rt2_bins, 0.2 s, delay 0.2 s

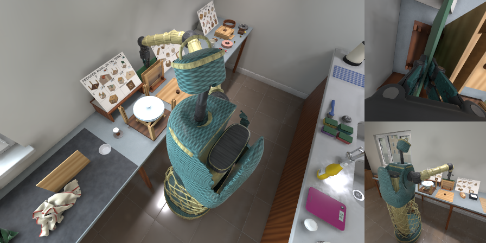R 938 -451 196, 0 0 -100, -99 -10 0, 6. Base. Camera -156 398 1237, 34 -45 -83, -78 -63 2

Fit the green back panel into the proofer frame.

0 125 128 159 128 128 128 255 128 128 128
